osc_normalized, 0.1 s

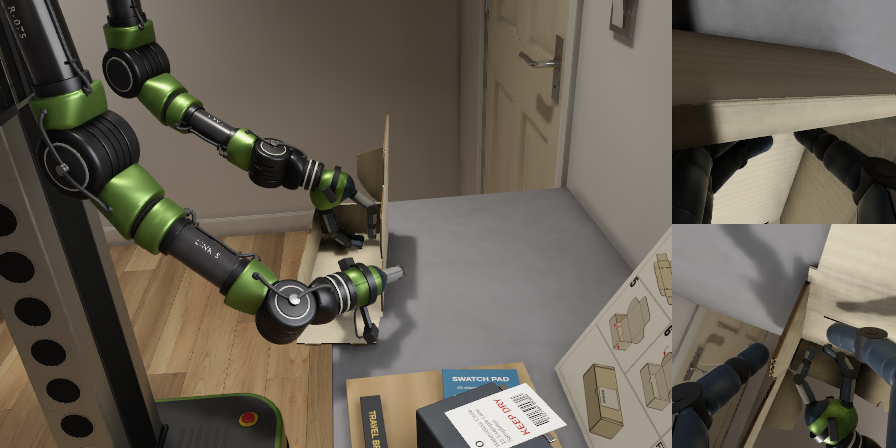R 493 -152 831, 36 81 -47, -89 13 -44, 70, tips 0 -20 147, 12 38 146, -12 97 134. L 474 55 803, 47 -14 -87, 88 1 48, 11, tips 0 16 146, 12 -11 145, -12 -15 147. Base. Camera 454 -1041 1423, -3 88 -47, 100 -2 -9

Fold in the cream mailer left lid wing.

[0.003, 0.001, -0.001, 0.000, 0.000, 0.000, -0.11, 0.000, 0.000, 0.000, 0.000, 0.000, 0.000, 0.000, 0.000, 0.000, 0.002, 0.000, -0.001, 0.000, 0.000, 0.000, 0.50, 0.000, 0.000, 0.000, 0.000, -0.012, 0.001, 0.000, 0.000, 0.000, 0.000, 0.000, 0.000]
